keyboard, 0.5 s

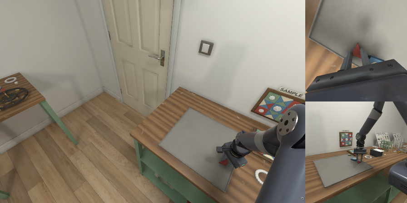R 394 744 295, -2 100 -1, -26 0 97, 28. Base. Camera 771, 0 70 72, 100 0 0

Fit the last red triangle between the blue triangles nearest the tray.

> d2 r21 w1 e1 x5
